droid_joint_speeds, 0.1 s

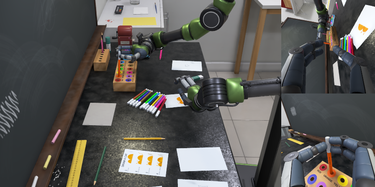R joints 19 15 51 88 -103 -27, 606 -155 147, 72 69 9, 69 -73 2, 3, tips 0 -10 129, 12 10 130, -12 10 129. L joints 2 -35 116 42 -66 -71, 332 40 128, 52 -85 -13, -14 6 -99, 21, tips 0 20 145, 12 -19 147, -12 -18 146. Torso joints 657. Base. Camera 326 1044 734, 13 -83 -54, -99 -14 -2

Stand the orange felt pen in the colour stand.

[-0.03, 0.01, 0.06, -0.10, 0.07, 0.13, 1.00, 0.000, 0.000, 0.000, 0.000, 0.000, 0.000, 0.000, 0.000, 0.000, 0.00, 0.00, 0.00, 0.00, 0.00, 0.00, 0.83, 0.000, 0.000, 0.000, 0.000, 0.000, 0.000, 0.000, 0.000, 0.000, 0.000, 0.000, 0.000, 0.00]
